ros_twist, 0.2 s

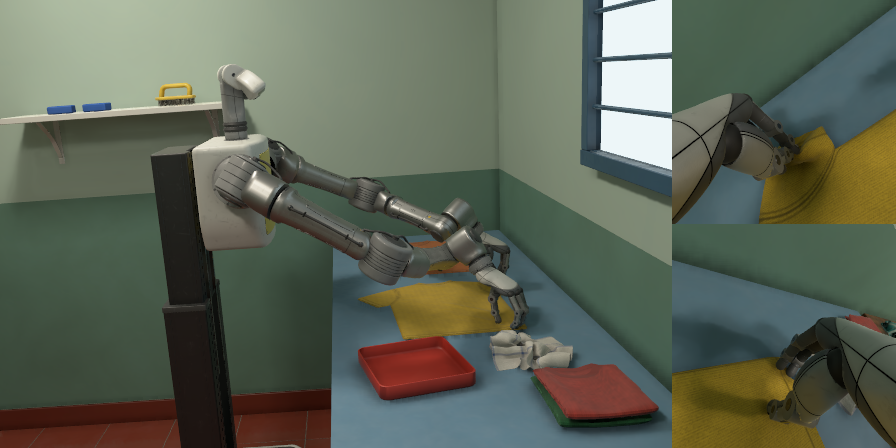R 745 -150 818, 3 -3 -100, 71 -71 4, 40, tips 14 22 134, 25 79 135, 7 79 135, -11 80 132. L 786 137 844, 0 0 -100, -100 1 0, 0, tips 20 -57 130, 29 -61 137, 5 -45 129, -11 -52 132. Base. Camera 313 -1794 1482, 0 98 -22, 100 -1 -7

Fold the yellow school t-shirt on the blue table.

right_twist: {linear: {x: 0.000, y: 0.000, z: 0.000}, angular: {x: 0.00, y: 0.00, z: 0.00}}
right_gripper: {position: 0.040}
right_thumb: {thumb_x: 0.000, thumb_y: 0.000, thumb_z: 0.000}
right_index: {index_x: 0.000, index_y: 0.000, index_z: 0.000}
right_middle: {middle_x: 0.000, middle_y: 0.000, middle_z: 0.000}
right_ring: {ring_x: 0.000, ring_y: 0.000, ring_z: 0.000}
left_twist: {linear: {x: 0.000, y: 0.000, z: 0.000}, angular: {x: 0.00, y: 0.00, z: 0.00}}
left_gripper: {position: 0.000}
left_thumb: {thumb_x: 0.000, thumb_y: 0.000, thumb_z: 0.000}
left_index: {index_x: 0.000, index_y: 0.000, index_z: 0.000}
left_middle: {middle_x: 0.000, middle_y: 0.000, middle_z: 0.000}
left_ring: {ring_x: 0.000, ring_y: 0.000, ring_z: 0.000}
cmd_vel: {linear: {x: 0.000, y: 0.000}, angular: {z: 0.00}}
